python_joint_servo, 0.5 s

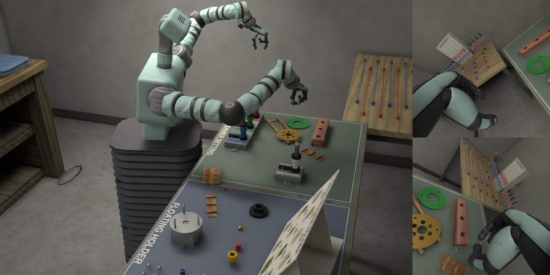R joints 88 49 -52 82 104 -87 41, 608 -108 1108, 1 -1 -100, 81 58 0, 4, tips 14 26 91, 15 48 92, 5 36 60. L joints 120 101 -84 114 122 -91 68, 456 333 1207, 0 0 -100, -100 0 0, 19, tips 13 -17 105, 13 -62 105, 5 -36 62. Torso joints 246. Base. Camera 402 -1897 1952, -9 87 -49, 100 8 -3
right.servo_j([1.539, 0.862, -0.905, 1.434, 1.817, -1.518, 0.707])
right.gripper.move(0.004)
right.move_thumb(0.014, 0.026, 0.091)
right.move_index(0.015, 0.048, 0.092)
right.move_middle(0.005, 0.036, 0.060)
left.servo_j([2.091, 1.762, -1.460, 1.991, 2.137, -1.588, 1.186])
left.gripper.move(0.019)
left.move_thumb(0.013, -0.017, 0.105)
left.move_index(0.013, -0.062, 0.105)
left.move_middle(0.005, -0.036, 0.062)
torso.move(0.246)
base.move(0.000, 0.000, 0.000)

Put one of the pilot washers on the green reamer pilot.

right.servo_j([1.692, 0.875, -1.088, 1.869, 1.744, -1.669, 1.527])
right.gripper.move(0.001)
right.move_thumb(0.014, 0.028, 0.090)
right.move_index(0.015, 0.046, 0.091)
left.servo_j([2.091, 1.761, -1.461, 1.990, 2.136, -1.587, 1.186])
